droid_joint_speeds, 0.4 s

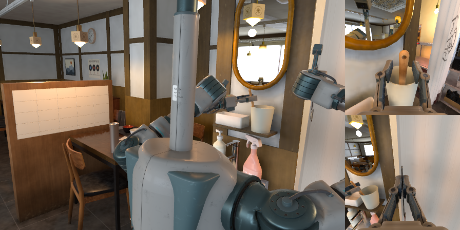R joints 112 39 -72 115 29 -71 -108, 569 -96 701, 97 20 11, 20 -98 -1, 2. L joints 129 -15 135 81 -34 -91 69, 704 206 579, 71 -69 16, -70 -72 0, 44. Torso joints 383. Base. Camera -396 -368 728, 69 70 -20, 71 -70 1

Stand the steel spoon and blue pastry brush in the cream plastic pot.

[-0.07, -0.38, 0.01, -0.57, -0.04, 0.49, -0.04, 1.00, 0.10, 0.10, -0.13, 0.27, -0.14, -0.34, -0.01, 0.54, 0.000, 0.000, 0.000, 0.000]
